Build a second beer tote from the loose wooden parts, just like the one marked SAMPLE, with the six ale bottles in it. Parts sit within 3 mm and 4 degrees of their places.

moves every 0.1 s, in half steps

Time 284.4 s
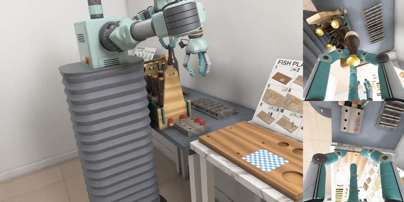C519 R541562510505600506599494510038t500473647i523513646m477514647e518504439 L516540579507600496584497554021t500517646i517490646m484490646e495501646

L430558477500530500500
L459560488499518499500
L482542496497510500500
L492518500499504501500
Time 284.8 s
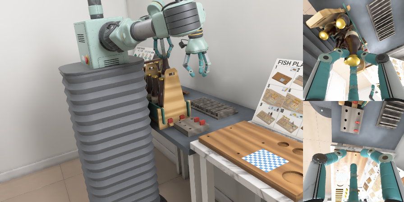C519 R542562510505600506599494510038t500473647i523513646m477514647e518504439 L509551577507600494590497544021t500517646i517490646m484490646e496509647

hold
hold
hold
L499498499
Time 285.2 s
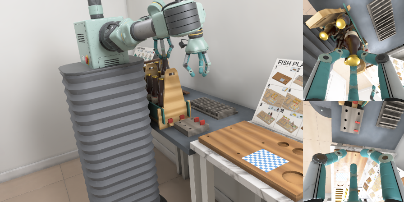C519 R542562510505600506599494510038t500473647i523513646m477514647e518504439 L509551576506600494590497544021t500517646i517490646m484490646e496510647

L501502499500500503500
L501514499
L500524500
L499542501
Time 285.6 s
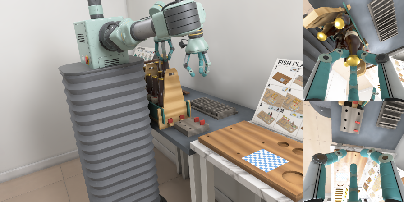C519 R542562510505600506599494510038t500473647i523513646m477514647e518504439 L510555576505600494590498544021t500517646i517490646m484490646e496512646

L496556502
L496568502
L496570502
L497566500
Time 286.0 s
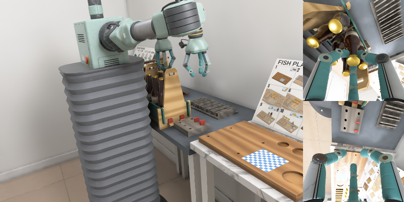C519 R542562510505600506599494510038t500473647i523513646m477514647e518504439 L510566576505600494590498544021t500517646i517490646m484490646e496521647

L496558502
L496542502e494544500
L496526502e496532499
L496510502e497518500
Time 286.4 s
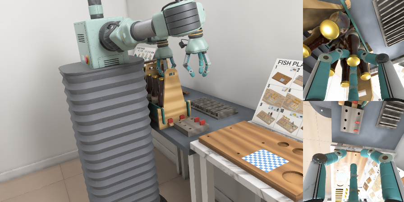C519 R542562510505600506599494510038t500473647i523513646m477514647e518504439 L510576576505600494590498544021t500517646i517490646m484490646e495529647

L496502502e499504501
Le500498500
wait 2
L497500500t500477488i472516481m527518481
Lt500492496i490506495m510507495
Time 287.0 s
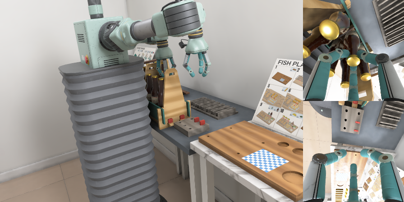C519 R542562510505600506599494510038t500473647i523513646m477514647e518504439 L510576576505600494590498544022t500518646i517490646m483490646e495529647

Lt500501500i501500500m499500500
Lt500502500i502499500m498499500
Lt500503500i502498500m498498500
Lt500503500i503498500m497498500
Lt500513500i511494500m489494500
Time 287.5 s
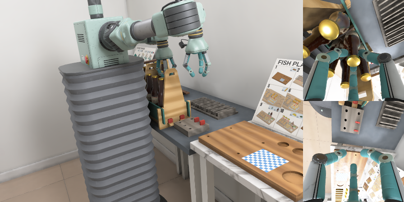C519 R542562510505600506599494510038t500473647i523513646m477514647e518504439 L510577576505600494590498544029t500522646i520488646m481488646e495529647

Lt500518500i515491500m485492500
Li513493500m487493500
hold
hold
